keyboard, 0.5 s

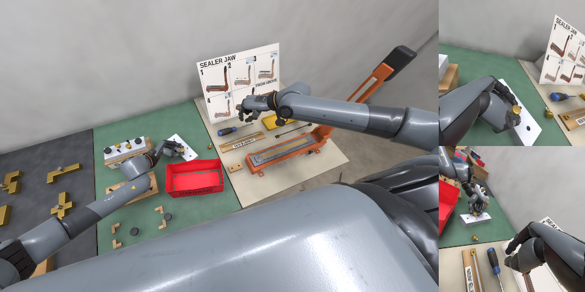R 106 542 441, -17 98 9, -87 -20 44, 0, tips 17 37 124, 24 56 125, 6 44 75, -13 40 67. L -179 678 363, 81 57 16, 32 -19 -93, 7, tips 17 -29 123, 25 -61 125, 6 -45 67, -13 -42 60. Base. Camera 718, 0 87 50, 100 0 0

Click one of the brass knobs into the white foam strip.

L> r10 s1 x7 thumb -1 -2 0 index 1 1 -1 middle 0 0 -2 ring 0 0 -2
